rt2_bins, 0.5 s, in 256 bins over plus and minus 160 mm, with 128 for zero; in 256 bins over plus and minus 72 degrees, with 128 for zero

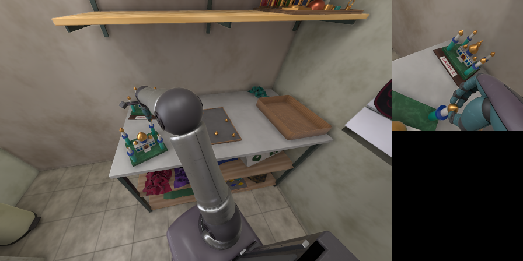R 672 78 971, 0 0 -100, 100 -5 0, 12, tips 15 31 124, 24 58 125, 6 58 125, -10 43 56, -22 42 51. Base. Camera 14 116 1466, 62 -34 -71, -47 -88 0

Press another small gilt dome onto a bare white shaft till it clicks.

0 127 129 121 128 128 128 255 128 133 126 127 126 127 128 126 127 128 128 128 128 128 128 128 128 128
